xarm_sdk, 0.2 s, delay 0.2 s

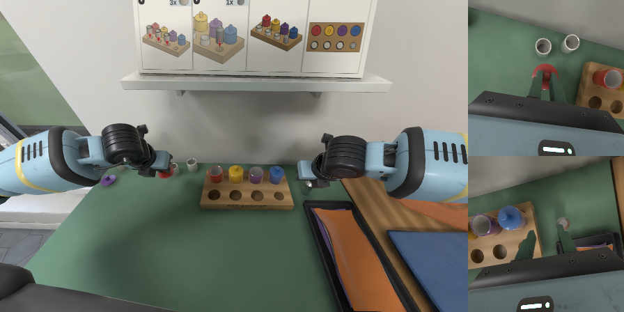R 559 -173 104, 47 5 -88, 11 -99 0, 43. L 526 303 111, 46 5 -88, 11 -99 0, 15. Base. Head 8 42. Camera 193 12 507, 74 10 -67, 14 -99 0
right.set_servo_cartesian([559.3, -172.8, 103.7, 180.0, -28.0, 6.6])
right.set_gripper_position(331)
left.set_servo_cartesian([525.7, 302.9, 111.0, 179.9, -27.9, 6.6])
left.set_gripper_position(115)
base.move(0.0, 0.0, 0.0)
head.move(8.0, 42.0)

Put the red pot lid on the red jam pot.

right.set_servo_cartesian([560.0, -190.1, 96.7, 179.9, -27.8, 6.6])
left.set_servo_cartesian([545.8, 227.7, 117.7, 179.9, -27.9, 6.6])
left.set_gripper_position(88)
base.move(-0.1, -0.1, 0.0)
head.move(8.1, 42.0)
